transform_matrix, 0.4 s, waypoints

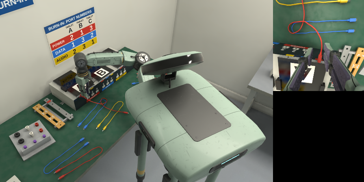R 630 264 149, 0 1 -100, -57 83 0, 27. Base. Camera -450 467 1125, 66 -34 -67, -45 -89 1
matrix: -0.825 -0.565 0.003 0.630 -0.565 0.825 0.008 0.264 -0.007 0.004 -1.000 0.149; gripper: 0.027
base: 0.000 0.000 0.000

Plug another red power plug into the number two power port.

matrix: -0.282 -0.959 -0.003 0.596 -0.959 0.282 0.004 0.217 -0.003 0.004 -1.000 0.151
base: 0.000 0.000 -0.001
